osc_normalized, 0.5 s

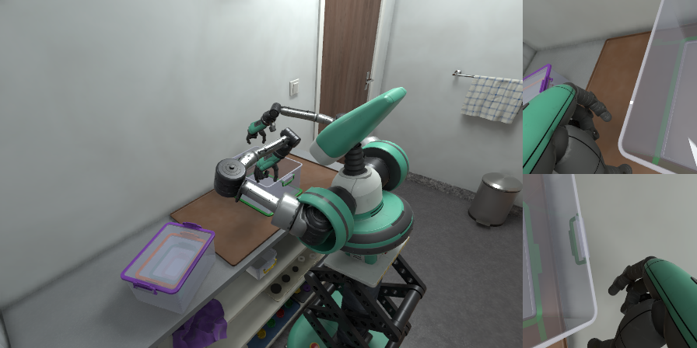R 721 -185 201, 24 -24 -94, 71 70 0, 38, tips 15 10 124, 15 83 125, 6 43 75, -10 40 66, -22 39 59. L 432 43 198, -1 -1 -100, -71 -71 1, 38, tips 15 -11 124, 15 -83 125, 6 -43 74, -10 -40 66, -22 -39 60. Base. Camera -281 753 866, 61 -58 -54, -72 -70 -6

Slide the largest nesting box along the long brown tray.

[0.013, 0.013, -0.116, 0.000, 0.000, 0.014, 0.20, 0.000, 0.000, 0.000, 0.000, 0.000, 0.000, 0.000, 0.000, 0.000, 0.000, 0.000, 0.000, 0.000, 0.000, 0.000, -0.004, -0.028, -0.107, 0.000, 0.001, 0.014, 0.21, 0.000, 0.000, 0.000, 0.000, 0.000, 0.000, 0.000, 0.000, 0.000, 0.000, 0.000, 0.000, 0.000, 0.000, 0.000, 0.000, 0.000, 0.000]
